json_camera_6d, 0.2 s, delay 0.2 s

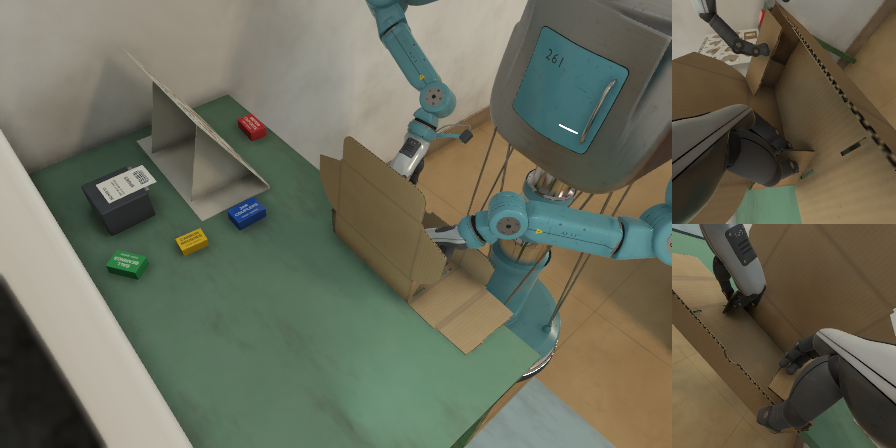R 148 -66 1104, -6 71 70, -66 50 -56, 61, tips 15 8 124, 21 85 125, 4 83 125. L 177 105 1006, -28 87 41, 83 43 -35, 0, tips 15 -39 124, 21 -50 125, 4 -51 124. Base. Camera 849, 2 -67 -74
{"right": {"position": [0.148, -0.066, 1.104], "rotation": [0.748, 0.497, -0.440, -0.661, 0.495, -0.564], "gripper": 0.061, "thumb": [0.015, 0.008, 0.124], "index": [0.021, 0.085, 0.125], "middle": [0.004, 0.083, 0.125]}, "left": {"position": [0.177, 0.105, 1.006], "rotation": [0.478, -0.242, 0.845, 0.833, 0.430, -0.348], "gripper": 0.000, "thumb": [0.015, -0.039, 0.124], "index": [0.021, -0.050, 0.125], "middle": [0.004, -0.051, 0.124]}, "base": [0.000, 0.000, 0.000]}

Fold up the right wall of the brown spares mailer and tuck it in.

{"right": {"position": [0.135, -0.054, 1.111], "rotation": [0.748, 0.484, -0.453, -0.656, 0.436, -0.616], "gripper": 0.059, "thumb": [0.015, 0.008, 0.124], "index": [0.021, 0.085, 0.125], "middle": [0.003, 0.081, 0.125]}, "left": {"position": [0.178, 0.109, 1.011], "rotation": [0.486, -0.248, 0.838, 0.832, 0.425, -0.357], "gripper": 0.000, "thumb": [0.018, -0.065, 0.111], "index": [0.018, -0.028, 0.113], "middle": [0.004, -0.048, 0.123]}, "base": [0.000, 0.000, 0.000]}
